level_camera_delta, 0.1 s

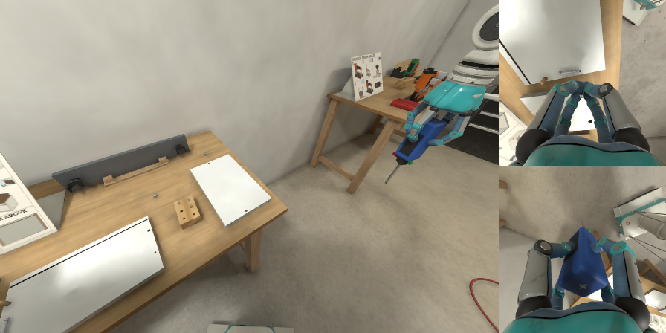R 432 224 361, 0 100 1, -95 0 -30, 34, tips 0 -23 121, 23 0 121, 0 25 122, -24 0 122. L -481 405 0, -3 100 0, 93 3 -37, 2, tips 0 7 123, 7 0 124, 0 -8 123, -8 0 123. Base. Head 2 42. Camera 481, 0 67 74, 100 0 0

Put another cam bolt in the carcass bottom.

R500499500500500500485t500538471i453499448m502451453r548499454 L504510506503500506498t500493496i487500493m500513493r512500494 B500500500
